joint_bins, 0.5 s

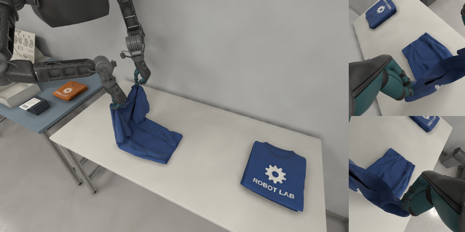R joints 51 35 -86 108 48 -77 55, 371 -72 1119, -46 -17 -87, 82 31 -49, 0, tips 17 41 123, 22 51 126, 3 46 125, -12 46 122. L joints -8 15 -29 125 2 -105 53, 308 113 1133, -45 -17 -88, -82 -31 48, 0, tips 16 -37 125, 22 -49 125, 4 -47 125, -13 -47 122. Torso joints 708. Base. Camera 1124 -366 1745, -53 49 -69, 68 73 0

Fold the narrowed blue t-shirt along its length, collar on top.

129 101 130 87 140 128 114 0 128 128 128 128 128 128 128 128 128 128 128 128 145 121 138 97 143 133 117 0 128 128 128 128 128 128 128 128 128 128 128 128 128 128 128 128
